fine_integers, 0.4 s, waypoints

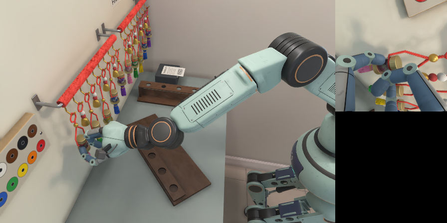R 746 322 1041, 95 7 -31, 24 -81 54, 27, tips 0 -20 137, -18 -11 95, -21 12 148. Base. Camera 418 679 1564, 16 -70 -69, -97 -23 0
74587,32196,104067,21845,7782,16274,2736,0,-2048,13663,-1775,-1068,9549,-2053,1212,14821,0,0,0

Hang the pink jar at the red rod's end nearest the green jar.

74573,32200,104038,21856,7790,16269,3455,0,-2675,13722,-1778,-1073,9525,-2403,1362,14771,1,-1,0
